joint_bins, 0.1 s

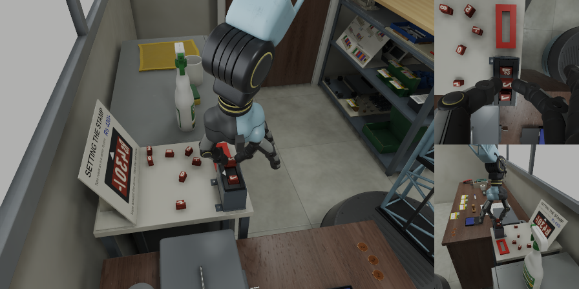R joints 30 49 29 100 -48 50 -137, 710 -166 123, -9 -21 -97, -96 28 3, 13, tips 0 -19 176, 30 97 176, 0 18 178, -30 95 176. Torso joints 603. Camera 931 253 598, -30 -67 -68, -91 41 -1

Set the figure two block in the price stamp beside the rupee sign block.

129 129 129 128 128 127 125 1 128 128 128 128 128 128 128 128 128 128 128 128 128
